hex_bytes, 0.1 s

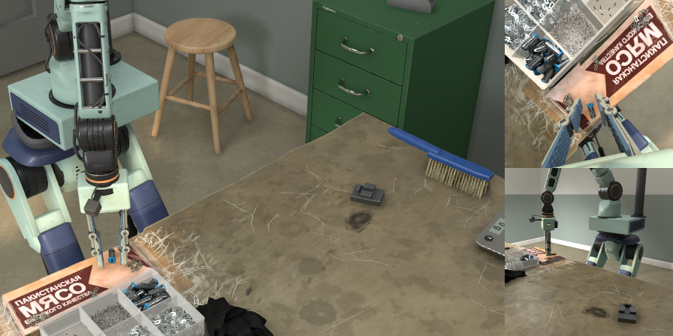R -274 1096 1308, 1 100 -5, -99 0 -17, 33. Camera 1144, 1 56 83, 100 -1 0

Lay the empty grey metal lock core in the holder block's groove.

80080180F800800800C27
